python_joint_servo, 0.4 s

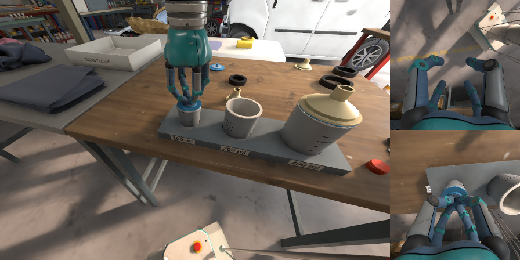R joints 78 40 -82 108 -98 79 79, 395 -109 89, 0 1 -100, -100 -8 0, 7, tips 0 -12 123, 10 0 122, 0 9 122, -10 0 122. L joints 78 96 -74 126 -78 82 -44, 350 381 217, 0 0 -100, 0 -100 0, 58, tips 0 35 123, 35 0 123, 0 -36 123, -36 0 123. Torso joints 505. Base. Head -21 46. Camera 151 -29 249, 65 -25 -72, -36 -93 0
right.servo_j([1.365, 0.706, -1.426, 1.886, -1.704, 1.383, 1.373])
right.gripper.move(0.007)
right.move_thumb(0.000, -0.012, 0.123)
right.move_index(0.010, 0.000, 0.122)
right.move_middle(0.000, 0.009, 0.122)
right.move_ring(-0.010, 0.000, 0.122)
left.servo_j([1.369, 1.675, -1.298, 2.192, -1.358, 1.427, -0.764])
left.gripper.move(0.058)
left.move_thumb(0.000, 0.035, 0.123)
left.move_index(0.035, 0.000, 0.123)
left.move_middle(0.000, -0.036, 0.123)
left.move_ring(-0.036, 0.000, 0.123)
torso.move(0.505)
base.move(0.000, 0.000, 0.000)
head.move(-0.367, 0.804)

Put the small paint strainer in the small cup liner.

right.servo_j([1.372, 0.709, -1.419, 1.889, -1.694, 1.391, 1.373])
right.gripper.move(0.014)
right.move_thumb(0.000, -0.016, 0.123)
right.move_index(0.014, 0.000, 0.123)
right.move_middle(0.000, 0.013, 0.123)
right.move_ring(-0.014, 0.000, 0.122)
left.move_thumb(0.000, 0.035, 0.124)
left.move_middle(0.000, -0.035, 0.123)
left.move_ring(-0.036, 0.000, 0.124)
